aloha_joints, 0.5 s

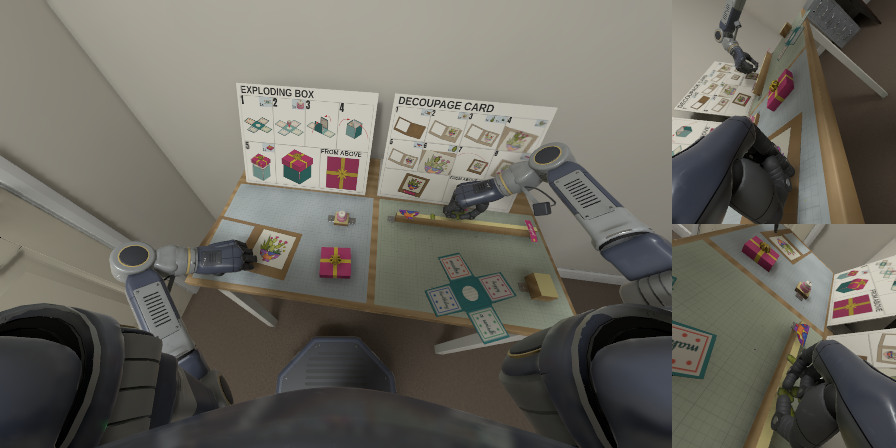R joints 66 74 -86 65 111 -83 -86, 483 -354 46, 0 0 -100, 15 99 0, 0, tips 17 37 106, 18 60 107, 7 44 67, -10 42 60, -21 41 54. L joints 104 9 -68 107 68 -111 -99, 346 234 14, 32 -23 -92, -9 96 -27, 0, tips 21 -44 80, 17 -49 125, 6 -44 74, -10 -40 66, -22 -38 60. Torso joints 532. Base. Head 0 56. Camera 104 -1 581, 56 0 -83, 0 -100 0
[1.813, 0.162, -1.179, 1.869, 1.191, -1.932, -1.736, 0.00, 0.021, -0.044, 0.080, 0.017, -0.049, 0.125, 0.006, -0.044, 0.074, -0.010, -0.040, 0.066, -0.022, -0.038, 0.060, 1.149, 1.287, -1.504, 1.130, 1.931, -1.446, -1.504, 0.00, 0.017, 0.037, 0.106, 0.018, 0.060, 0.107, 0.007, 0.044, 0.067, -0.010, 0.042, 0.060, -0.021, 0.041, 0.054, 0.532, 0.000, 0.000, 0.000, 0.000, 0.977]

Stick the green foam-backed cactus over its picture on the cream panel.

[1.813, 0.161, -1.180, 1.867, 1.190, -1.931, -1.737, 0.00, 0.021, -0.044, 0.081, 0.017, -0.048, 0.125, 0.006, -0.044, 0.074, -0.010, -0.040, 0.066, -0.022, -0.038, 0.060, 1.120, 1.306, -1.528, 1.428, 1.906, -1.318, -1.169, 0.01, 0.018, 0.038, 0.104, 0.018, 0.059, 0.107, 0.007, 0.044, 0.068, -0.010, 0.042, 0.059, -0.022, 0.041, 0.054, 0.532, 0.000, 0.000, 0.000, 0.000, 0.977]
